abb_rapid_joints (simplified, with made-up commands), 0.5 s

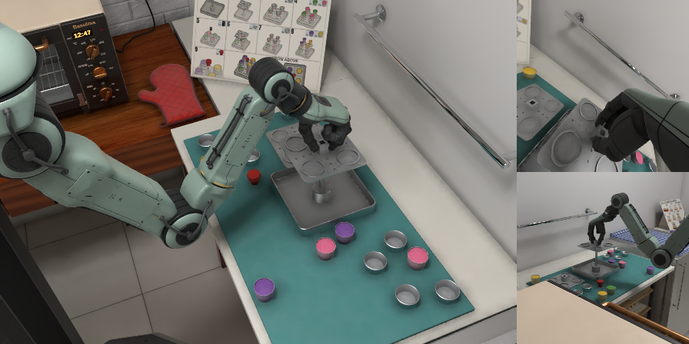R joints -26 24 116 -7 -104 7, 598 243 994, 0 0 -100, 97 25 0, 18, tips 20 38 148, 31 75 150, 8 75 150, -14 52 67. Torso joints 623. Camera 385 -657 1866, 5 69 -72, 99 -13 -6
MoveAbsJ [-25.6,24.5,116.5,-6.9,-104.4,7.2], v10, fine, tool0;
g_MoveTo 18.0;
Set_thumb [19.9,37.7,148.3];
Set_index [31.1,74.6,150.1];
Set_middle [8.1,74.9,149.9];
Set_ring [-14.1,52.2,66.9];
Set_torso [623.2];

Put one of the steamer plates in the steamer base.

MoveAbsJ [-25.4,23.6,115.4,-7.1,-102.5,7.7], v30, fine, tool0;
g_MoveTo 3.6;
Set_thumb [22.6,63.6,138.9];
Set_index [28.7,59.6,145.1];
Set_middle [7.3,62.0,144.5];
Set_ring [-14.1,52.3,67.0];
